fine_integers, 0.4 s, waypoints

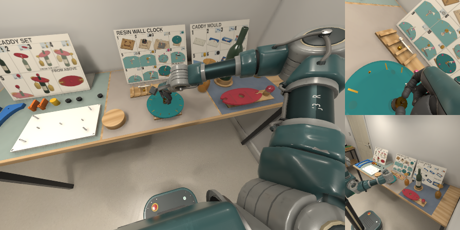R 551 -85 53, 0 -1 -100, 95 31 -1, 7, tips 18 31 107, 18 62 108, 6 45 63, -10 42 56, -22 42 51. Base. Head -14 53. Camera 126 -21 493, 59 -14 -80, -24 -97 0
55066,-8508,5347,18375,25437,-154,742,1766,3069,10667,1778,6160,10838,637,4463,6267,-1044,4220,5585,-2217,4218,5075,0,0,0,-2396,9211

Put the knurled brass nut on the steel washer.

55014,-8466,4427,18366,25433,-134,0,1759,3605,10372,1892,5354,10453,639,4465,6259,-1066,4242,5574,-2177,4218,5059,2,3,3,-2378,9200
